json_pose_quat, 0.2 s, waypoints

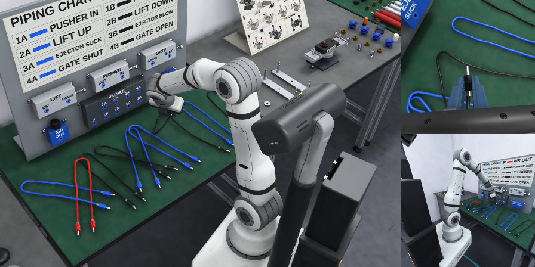R 520 -206 118, 12 -48 -87, -97 -24 0, 11. Base. Camera -219 809 1222, 37 -62 -69, -83 -55 4
{"arm": {"position": [0.520, -0.206, 0.118], "rotation": [0.156, 0.760, -0.598, 0.200], "gripper": 0.011}, "base": [0.000, 0.000, 0.000]}

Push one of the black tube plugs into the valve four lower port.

{"arm": {"position": [0.546, -0.205, 0.108], "rotation": [0.123, 0.843, -0.473, 0.224], "gripper": 0.000}}
